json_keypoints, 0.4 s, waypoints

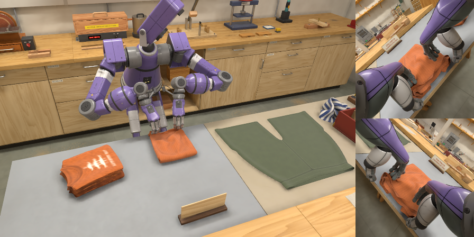R 403 -58 852, -7 -2 -100, 96 28 -8, 45, tips 15 17 124, 21 77 125, 4 77 125, -12 77 122. L 401 69 852, -8 2 -100, -96 27 8, 45, tips 15 -17 124, 21 -76 125, 4 -77 125, -13 -77 121. Base. Camera 1493 -324 1721, -76 28 -58, 33 94 2
{"right": {"points": [412.2, -55.0, 971.9, 372.4, -66.9, 854.7, 434.4, -48.4, 849.7], "thumb": [15.5, 16.8, 124.3], "index": [20.9, 76.5, 125.3], "middle": [3.9, 76.9, 125.1], "ring": [-12.2, 76.7, 121.8]}, "left": {"points": [410.3, 66.7, 971.6, 370.0, 77.9, 854.6, 432.3, 60.4, 849.4], "thumb": [15.1, -16.8, 124.1], "index": [20.9, -76.4, 125.3], "middle": [3.9, -76.9, 125.0], "ring": [-12.6, -77.2, 121.3]}, "base": [0.0, 0.0, 0.000]}

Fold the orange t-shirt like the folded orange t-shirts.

{"right": {"points": [443.4, -60.5, 1007.4, 406.5, -71.0, 889.2, 469.0, -52.8, 886.0], "thumb": [15.5, 16.4, 124.3], "index": [21.0, 77.0, 125.4], "middle": [4.0, 77.3, 125.0], "ring": [-12.2, 76.9, 121.8]}, "left": {"points": [442.9, 72.1, 1007.4, 405.8, 82.7, 889.2, 468.1, 65.2, 885.9], "thumb": [15.1, -16.6, 124.0], "middle": [3.9, -77.6, 125.2], "ring": [-12.6, -77.1, 121.3]}, "base": [0.1, 0.0, 0.000]}
